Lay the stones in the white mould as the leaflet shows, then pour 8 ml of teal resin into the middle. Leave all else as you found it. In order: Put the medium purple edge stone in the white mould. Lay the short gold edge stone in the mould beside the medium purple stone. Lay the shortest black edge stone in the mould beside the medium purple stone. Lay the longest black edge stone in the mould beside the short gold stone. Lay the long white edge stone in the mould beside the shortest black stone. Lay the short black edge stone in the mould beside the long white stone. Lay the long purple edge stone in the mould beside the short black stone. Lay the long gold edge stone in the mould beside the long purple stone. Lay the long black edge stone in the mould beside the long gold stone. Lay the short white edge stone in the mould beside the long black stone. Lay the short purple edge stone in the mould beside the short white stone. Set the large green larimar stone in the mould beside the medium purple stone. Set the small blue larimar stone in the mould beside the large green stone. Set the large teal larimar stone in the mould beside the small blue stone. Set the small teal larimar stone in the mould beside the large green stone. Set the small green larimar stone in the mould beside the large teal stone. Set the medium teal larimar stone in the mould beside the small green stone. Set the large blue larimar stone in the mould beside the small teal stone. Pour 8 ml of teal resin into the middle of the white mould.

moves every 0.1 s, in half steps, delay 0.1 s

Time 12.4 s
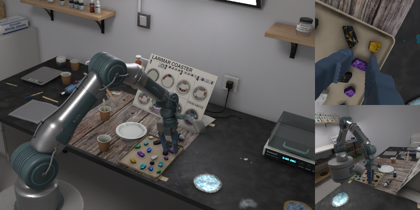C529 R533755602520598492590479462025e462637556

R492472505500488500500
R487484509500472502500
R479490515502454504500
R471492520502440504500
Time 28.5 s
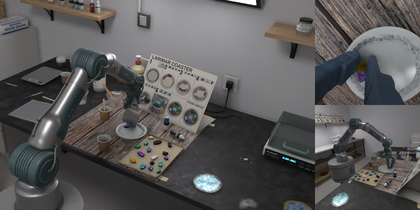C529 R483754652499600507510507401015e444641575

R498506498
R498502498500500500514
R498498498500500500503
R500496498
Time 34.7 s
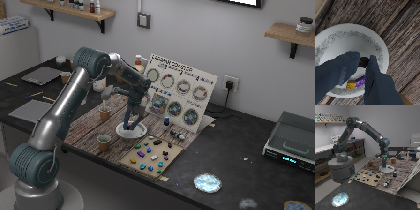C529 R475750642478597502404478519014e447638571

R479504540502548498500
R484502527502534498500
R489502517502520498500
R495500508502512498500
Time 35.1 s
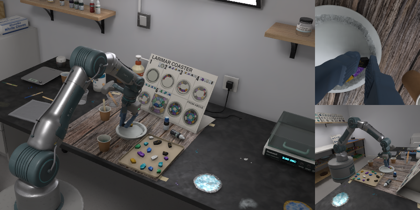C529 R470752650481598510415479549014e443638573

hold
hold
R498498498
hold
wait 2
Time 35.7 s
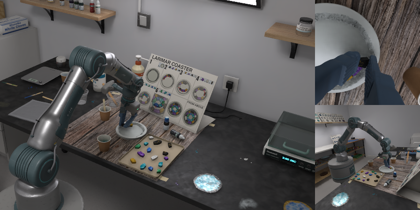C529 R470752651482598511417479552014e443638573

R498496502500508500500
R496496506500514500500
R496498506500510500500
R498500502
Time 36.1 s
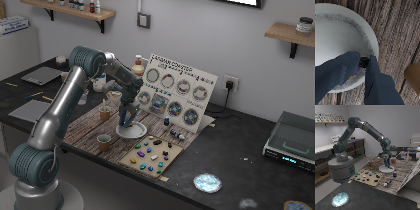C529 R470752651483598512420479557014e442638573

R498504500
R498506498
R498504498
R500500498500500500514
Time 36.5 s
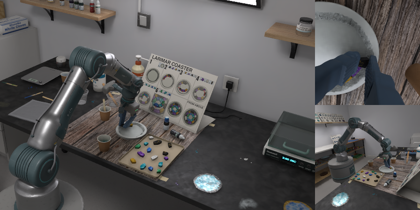C529 R470753652483598512421479557014e443638574

R498498498500500500504
R498496498
R498486500
R502474498
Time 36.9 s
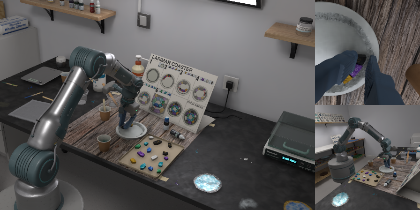C529 R470753652483598512421479557018e443638574

R513474489500504498500
R526482476500508498507
R546488463498512500500
R563488454498514500500
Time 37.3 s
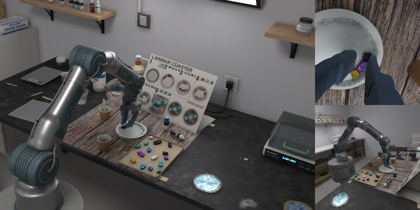C529 R474749649484598512423480560025e443636571

R578492443498518498500
R586494434498520498500
R590498432498520498500
R590502434498520498500
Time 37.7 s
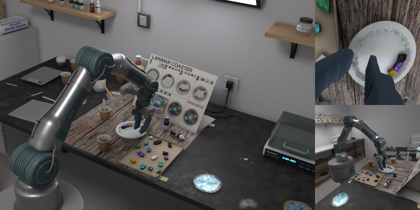C529 R492748636486598513432481571025e450634565

R578506443498518496500
R565508452498516496500
R550508463498512498500
R536506472500508498500
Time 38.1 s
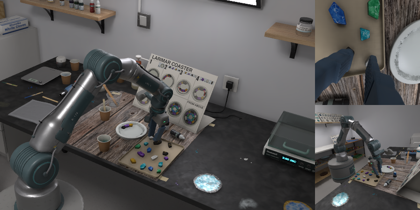C529 R508750624489598514442482579025e458635559

R521504483500506498500
R509502489
R504500496
hold
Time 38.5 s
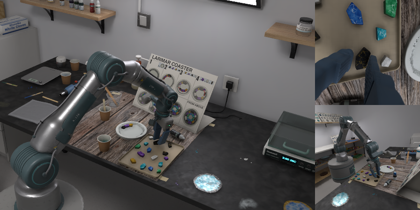C529 R513751621489598514444482581025e461636557

hold
hold
R492506503
R488514507500502498500
R490516505
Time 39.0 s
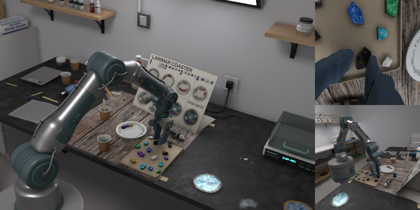C529 R513752621490598514444483581025e461636558

R494512500
R498508498
R498504498
hold
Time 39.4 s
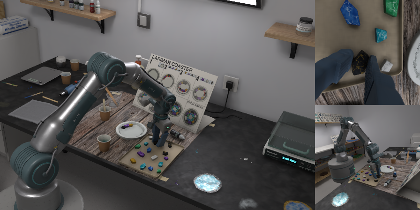C529 R512755622491599514445483582025e461637559

R498500500500500500495
hold
R498500500502500500494
hold
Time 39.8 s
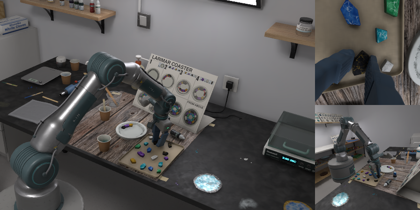C529 R512756622491599514445483582023e461638559

R498496498
R498484498
R496470500500498500500
R492470505498488500500
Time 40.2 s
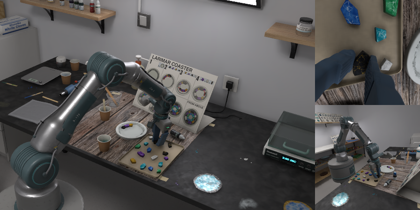C529 R512754622491598515445483582022e461637558

R487482511496474498500
R479488521496456496500
R472490528496442494500
R464490534496430494500
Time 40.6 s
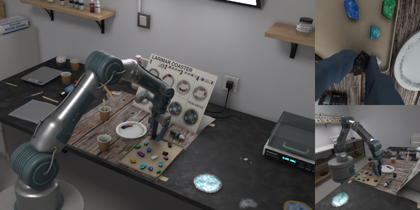C529 R509750626490599510426486565022e459637560

R462492539495420492500
R461492541497416492500
R461494541499416492500
R461498541499418490500
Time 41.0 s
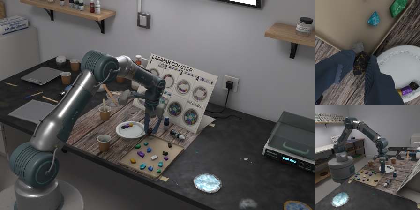C529 R501749634493600501401493511022e454639567

R461500541501418490500
R461502541503416490500
R462502539505418492500
R464504536506426494500
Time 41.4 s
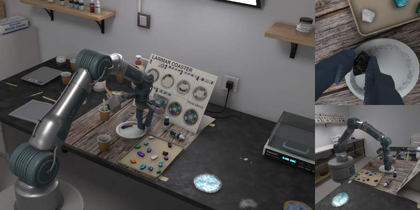C529 R493750644501600500414501450022e448640572

R470506530506438496500
R477506522506454496500
R483502515504468498500
R489502509502480498500
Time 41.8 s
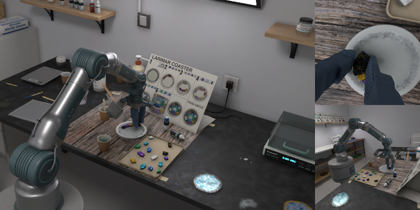C529 R487752650503600505443506418022e444640574

R494502504502488500500
R496500500502494500500
hold
hold
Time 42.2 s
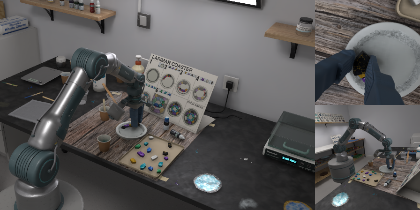C529 R486752651503600506450507414022e444640575

hold
R500498500
R500502500
R498504500
R498506500500498500500
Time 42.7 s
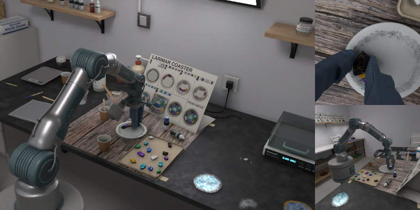C529 R486753651503600506449507414022e444640575

R498506498
R498508498
R498504498
R498502498500500500514
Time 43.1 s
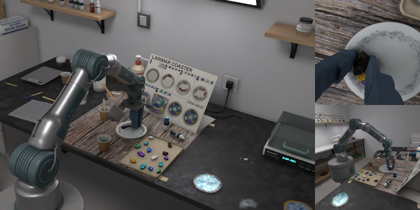C529 R486755651503600506450507414022e444641576

R498498498500500500503
R498496498
R500484500
R500474498500502498500
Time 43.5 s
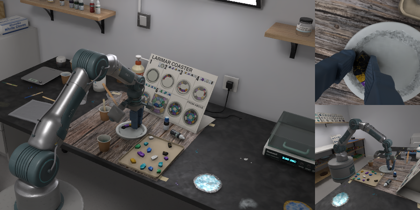C529 R486755651503600506450507414022e444641576

R501476490498514500500
R505484480498528502509
R512488469496544502500
R515488459494558502500
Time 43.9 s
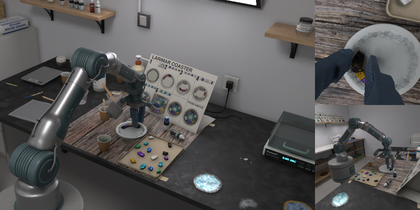C529 R487751648503600504438505422031e444639574

R519488451494572504500
R520488443496582506500
R522490440497586508500
R522492440499586510500
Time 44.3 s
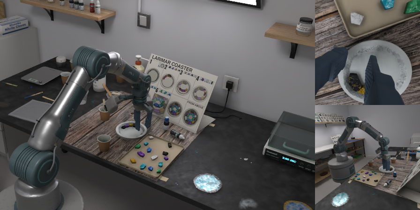C529 R492749637500600500405500468034e446636570

R522492442499584508500
R522492440501584508500
R522494440503586508500
R522494440503586508500
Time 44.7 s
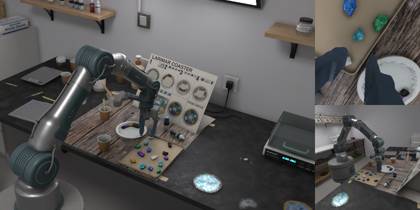C529 R497748625493600503405493532034e450633562

R520496443505584508500
R520496443506584506500
R522498440506586504500
R522498442506586504500
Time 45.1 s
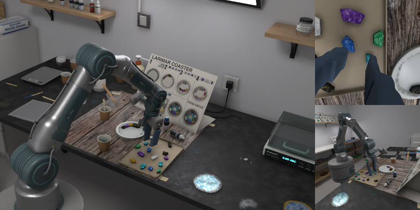C529 R502748612492599512445486582034e453628553

R522500442508584501500
R520500443508582499500
R519502449506574498500
R515502457506562498500
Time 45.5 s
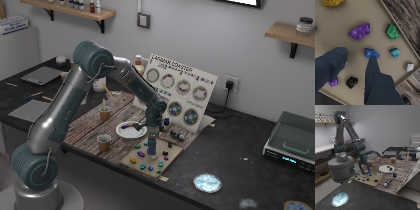C529 R507749600500598521505479598034e452622543

R512502467504548498500
R508500475502534498500
R503502486500520498500
R499502490500510498500
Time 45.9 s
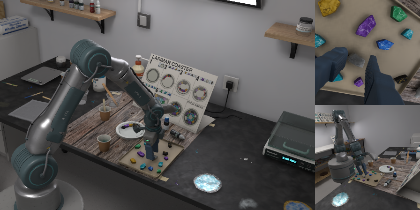C529 R510750593508597523536476590034e451620539

R500498496500504498500
R500496498
hold
hold
R500506502
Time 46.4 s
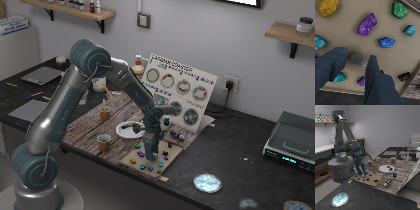C529 R510750593510597522539476589034e450619539

R502514506500498500500
R502516506
R500512502
R498506498
